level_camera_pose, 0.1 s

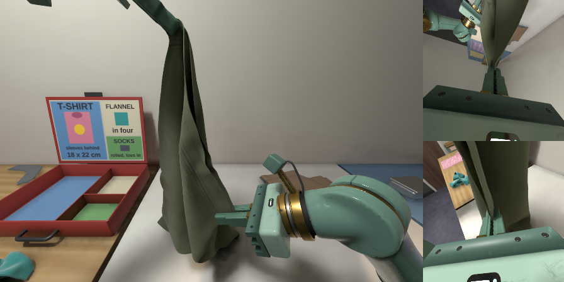R 24 264 215, -79 50 37, 42 0 91, 4. L -63 -68 279, 75 65 13, -17 0 99, 4. Base. Head 0 24. Camera 487, 0 41 91, 100 0 0
R506566304421550537542500591004 L484483320575565513483500599004 B500500500 E500500

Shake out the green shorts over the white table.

R510562305423553537540494592003 L483483320574566514484497599005
